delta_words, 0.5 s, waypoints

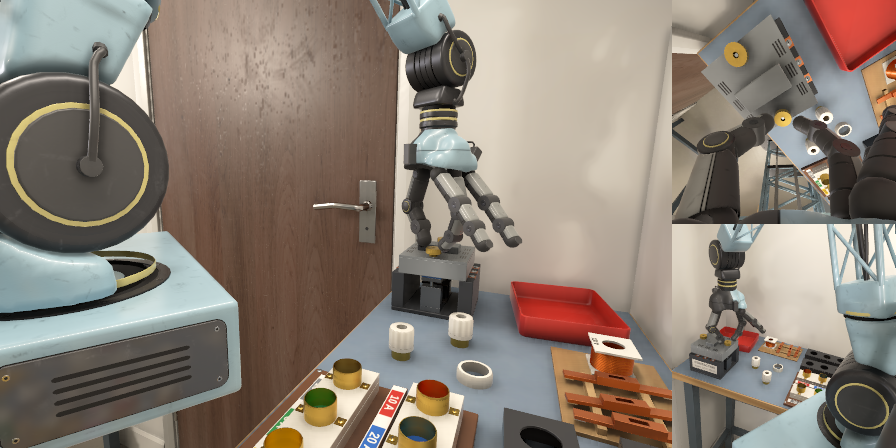R 167 124 613, 1 100 -3, 47 -3 -88, 24, tips 0 -25 176, 30 124 157, 0 22 178, -30 125 157. Camera 264, 0 17 99, 100 0 0

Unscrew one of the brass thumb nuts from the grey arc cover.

R left 2 down 5 cw 41 close 21t500505500i500501500m500495500r500501500
